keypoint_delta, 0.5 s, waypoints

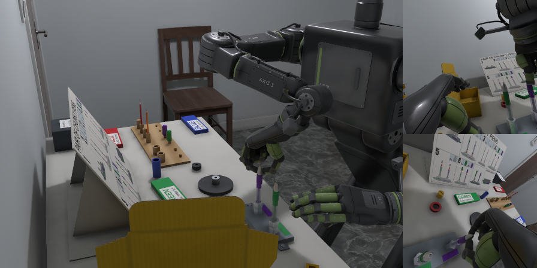R 135 479 861, 0 100 0, -89 0 46, 1, tips 18 35 106, 18 57 108, 6 45 62, -10 42 56, -22 42 51. L 219 478 696, -72 61 32, 69 66 30, 96, tips 15 12 123, 21 -106 124, 4 -106 125, -13 -107 122, -28 -104 102. Base. Camera 600, 0 40 92, 100 1 0

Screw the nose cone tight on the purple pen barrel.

R501501500496500501505500499t501508496i501492496m500500500r500500500l500500500 L500500500 B500500500
